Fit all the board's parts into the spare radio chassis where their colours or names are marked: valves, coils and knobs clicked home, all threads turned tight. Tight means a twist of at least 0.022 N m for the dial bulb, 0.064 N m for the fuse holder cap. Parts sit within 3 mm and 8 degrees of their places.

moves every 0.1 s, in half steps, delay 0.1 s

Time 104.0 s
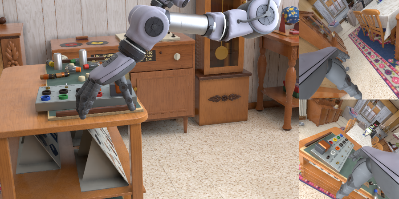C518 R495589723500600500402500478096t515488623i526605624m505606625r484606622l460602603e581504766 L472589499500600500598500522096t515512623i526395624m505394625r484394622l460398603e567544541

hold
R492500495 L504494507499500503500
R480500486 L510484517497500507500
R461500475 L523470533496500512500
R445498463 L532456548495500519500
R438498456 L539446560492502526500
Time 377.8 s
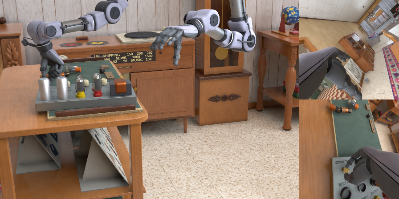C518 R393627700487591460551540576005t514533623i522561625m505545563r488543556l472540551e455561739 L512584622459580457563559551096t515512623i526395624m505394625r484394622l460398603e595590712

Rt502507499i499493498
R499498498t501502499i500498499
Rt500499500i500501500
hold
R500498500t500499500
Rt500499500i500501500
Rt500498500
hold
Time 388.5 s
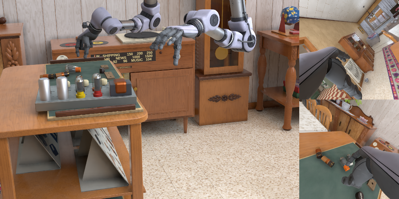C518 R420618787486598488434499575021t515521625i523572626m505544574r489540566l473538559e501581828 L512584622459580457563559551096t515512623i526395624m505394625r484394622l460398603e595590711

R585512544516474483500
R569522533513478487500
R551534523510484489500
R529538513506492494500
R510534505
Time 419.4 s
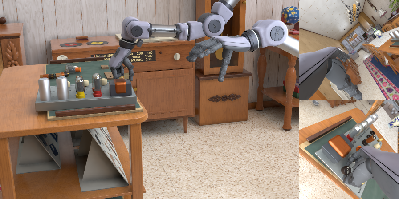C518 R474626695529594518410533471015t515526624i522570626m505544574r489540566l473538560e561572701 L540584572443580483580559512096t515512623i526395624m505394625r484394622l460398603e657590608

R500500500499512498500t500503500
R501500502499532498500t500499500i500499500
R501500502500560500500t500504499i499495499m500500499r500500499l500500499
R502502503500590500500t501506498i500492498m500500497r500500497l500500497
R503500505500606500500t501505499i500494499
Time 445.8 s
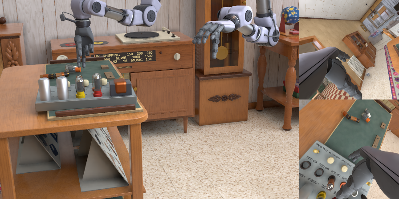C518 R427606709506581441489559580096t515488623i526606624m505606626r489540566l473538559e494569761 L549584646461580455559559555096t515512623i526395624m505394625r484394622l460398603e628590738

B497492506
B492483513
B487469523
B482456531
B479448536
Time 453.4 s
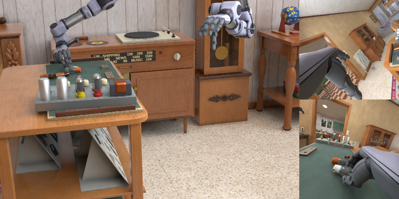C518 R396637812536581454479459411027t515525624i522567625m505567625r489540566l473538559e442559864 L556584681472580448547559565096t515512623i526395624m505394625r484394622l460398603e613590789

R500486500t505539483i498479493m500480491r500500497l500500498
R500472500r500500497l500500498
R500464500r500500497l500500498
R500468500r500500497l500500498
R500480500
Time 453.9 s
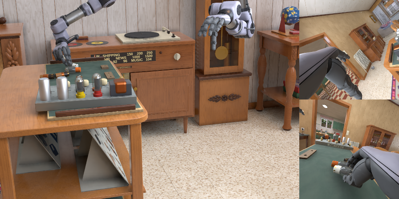C518 R396632812536581454479460411025t514526624i522566625m505566625r489540560l473538555e442556870 L556584681472580448547559565096t515512623i526395624m505394625r484394622l460398603e613590789

Rr500501497l500501498
hold
hold
R502482499r500501499l500501498
R503464493499498503500
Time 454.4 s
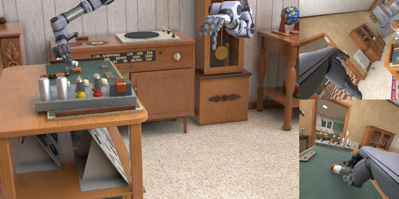C518 R396630812536581454479459411025t514526624i522566625m505566625r488541557l473539553e442554872 L556584681472580448547559565096t515512623i526395624m505394625r484394622l460398603e613590789

R512454477497492507500
R524452455496486512500t506539482r500502499l500501499
R538454432492476517500
R548458417488470523500
R553462407485468525500
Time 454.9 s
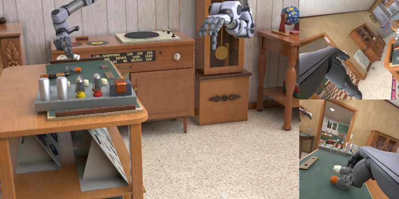C518 R399620805534583455489456411025t514526624i522566625m505566625r488543556l472540551e440545879 L556584681472580448547559565096t515512623i526395624m505394625r484394622l460398603e613590789

R554466404483466527500
R555468401482464528500
R556472400481462530500
R556478403481464530500
R556480403480464529500
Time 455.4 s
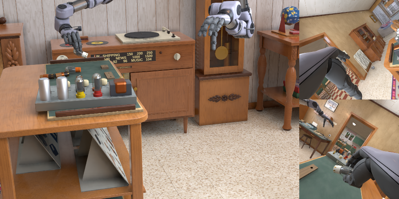C518 R414610779527584453530446421025t514527624i522566625m505566625r488543555l472540550e442554871 L556584681472580448547559565096t515512623i526395624m505394625r484394622l460398603e612591789

R556482400478462530500
R556486400478462530500
R556490400479462531500
R556492400478460532500
R555492401478460532500
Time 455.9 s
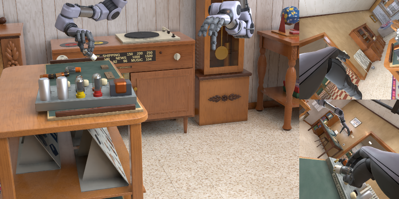C518 R430605748521581445572449453025t514527624i522566625m505566625r488543555l472540550e450572847 L556584681472580447547559566096t515512623i526395624m505394625r484394622l460398603e612591789

R556494400476460533500
R556500400476460533500
R555504401476460533500
R555508401476460533500
R556512403476460533500
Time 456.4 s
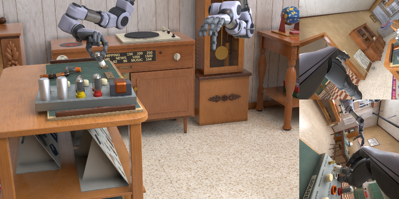C518 R445605720520573434595471496025t514527624i522566625m505566625r488543555l472540550e462578812 L556584681472580447547559565096t515512623i526395624m505394625r484394622l460398603e612591789

R551514410477464531500
R544516422479468527500t507539482
R532526441482476520500
R523534458487484513500
R511538479493492507500
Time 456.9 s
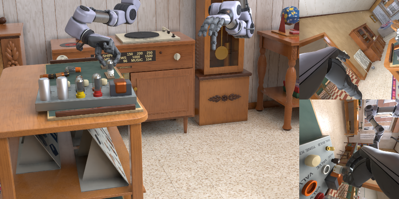C518 R457608699524564427596497529025t515527624i522566625m505566625r488543555l472540550e471568786 L556584681472580447547559565096t515512623i526395624m505394625r484394622l460398603e612590789

R503534493
R500522500
R500508500
hold
hold
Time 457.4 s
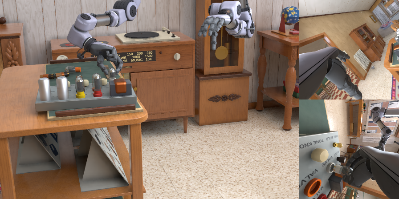C518 R460616694526562426594503535025t516527624i522567625m505566625r488543555l472540550e471565782 L556584681472580448547559565096t515512623i526395624m505394625r484394622l460398603e613590789

hold
hold
R502506499500500504500
R502512499500500507500
R502510499
R500504500
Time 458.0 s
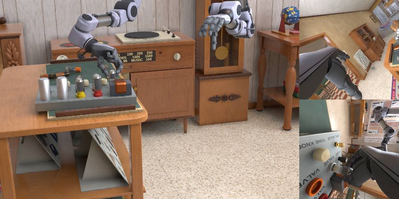C518 R460618694524562426594506534025t516527624i522567625m505566625r488543555l472540550e472565782 L556584681472580448547559565096t515512623i526395624m505394625r484394622l460398603e613590789

hold
hold
R500508500
R500516500
R501514502
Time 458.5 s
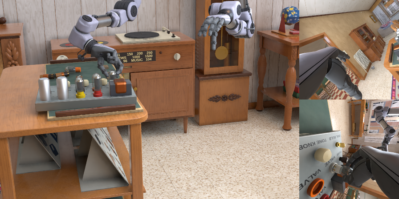C518 R460619694524563426594505534025t516527624i522567625m505566625r488543555l472540550e472565781 L556584681472580448547559565096t515512623i526395624m505394625r484394622l460398603e613590789

R500504500
hold
hold
hold
R500506500
R500512500t504539483m500481492
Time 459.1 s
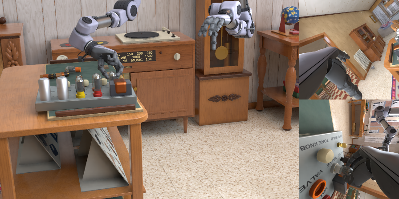C518 R460620694524563426594506534025t516527624i522567625m505566625r488543555l472540550e472565781 L556584681472580448547559565096t515512623i526395624m505394625r484394622l460398603e613590789

R499514503
R501518506
R502524508
R502528511
R502526511
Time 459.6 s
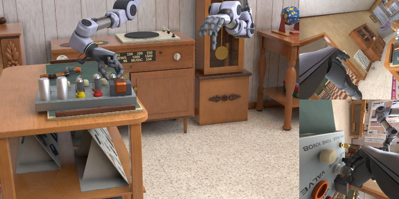C518 R460622694524562425594506534025t513527624i522566625m505566625r488543555l472540550e472564781 L556584681472580448547559565096t515512623i526395624m505394625r484394622l460398603e613590789

hold
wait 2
R502516508
R502506503
R501500502
R499494498
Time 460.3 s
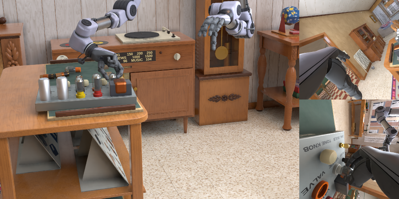C518 R460622694524562425594505534025t513526624i522566625m505566625r488543555l472540550e472564781 L556584681472580448547559565096t515512623i526395624m505394625r484394622l460398603e613591789

R499492498
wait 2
R500498500t503531489i499485495m500486494
R500500500t501511497i500495498m500495498
Rt500499500i500501500m500501500
R500500500
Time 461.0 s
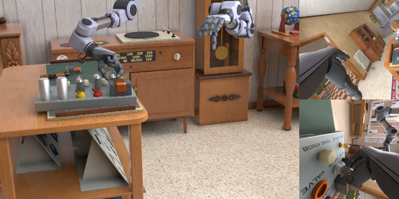C518 R460622694524563426594505534026t515525624i522567625m505566625r488543555l472540550e472564780 L556584681472580448547559565096t515512623i526395624m505394625r484394622l460398603e613590789

Ri500501500m500501500
R500498500t500500499
R500482500t500498500i500503500m500503500
R500464500t500494500i501507500m500507500r500499503l500499502
R499448503t500492500i501509500m500509500r500499505l501498505
